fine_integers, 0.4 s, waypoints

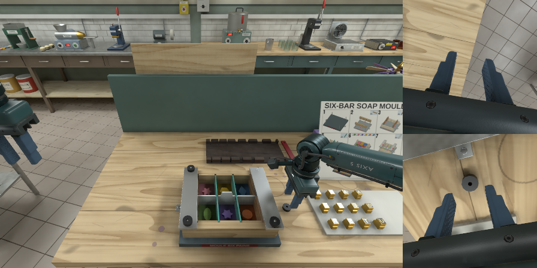R 502 -288 62, -1 0 -100, 100 -1 -1, 41. L 419 371 315, 0 0 -100, 0 100 0, 36. Base. Head 0 36. Camera 117 0 594, 81 0 -59, 0 -100 0
50203,-28791,6153,-22325,-21999,36,4105,41924,37061,31482,-33,-31369,69,3610,0,0,0,-17,6279

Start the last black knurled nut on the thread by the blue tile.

50199,-28706,1471,-21576,-22859,113,4158,41923,37069,31478,-35,-31368,70,3610,7,-15,-3,-14,6274
